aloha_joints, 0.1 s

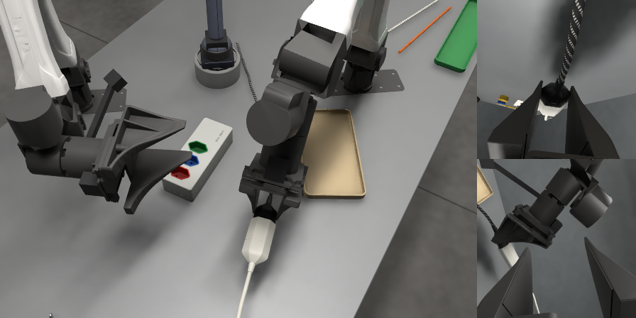R joints 10 6 141 -61 23 96, 357 -71 203, 23 97 2, 5 -4 100, 68. L joints 37 12 108 26 95 14, 399 51 68, 50 -27 -82, 38 92 -7, 34. Camera 763 -32 683, -60 6 -79, 10 99 0
[0.640, 0.211, 1.878, 0.453, 1.653, 0.252, 0.46, 0.175, 0.113, 2.467, -1.067, 0.408, 1.684, 0.91]

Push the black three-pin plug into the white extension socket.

[0.645, 0.248, 1.939, 0.385, 1.667, 0.226, 0.33, 0.175, 0.112, 2.467, -1.067, 0.408, 1.684, 0.91]
